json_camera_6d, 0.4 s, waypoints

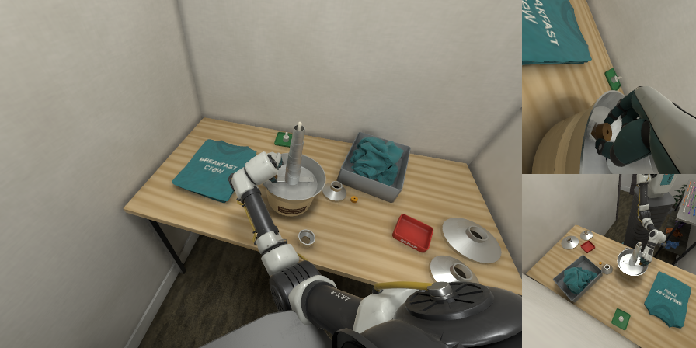R 47 6 834, 36 52 78, -13 -80 59, 12, tips 16 27 124, 16 64 125, 6 45 62, -10 42 56, -22 42 51. Base. Head -23 46. Camera 750, 0 -70 -72
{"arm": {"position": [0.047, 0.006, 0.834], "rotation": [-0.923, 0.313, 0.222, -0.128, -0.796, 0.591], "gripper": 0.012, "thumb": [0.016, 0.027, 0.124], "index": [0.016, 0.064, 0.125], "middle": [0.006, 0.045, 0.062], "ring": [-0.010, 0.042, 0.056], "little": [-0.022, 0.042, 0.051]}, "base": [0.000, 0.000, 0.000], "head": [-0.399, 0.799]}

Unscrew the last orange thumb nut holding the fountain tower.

{"arm": {"position": [0.048, 0.007, 0.833], "rotation": [-0.609, 0.785, -0.108, -0.765, -0.547, 0.339], "gripper": 0.000, "thumb": [0.017, 0.043, 0.120], "index": [0.018, 0.050, 0.120], "middle": [0.006, 0.045, 0.063], "ring": [-0.010, 0.043, 0.056], "little": [-0.021, 0.042, 0.051]}, "base": [0.000, 0.000, 0.000], "head": [-0.397, 0.799]}
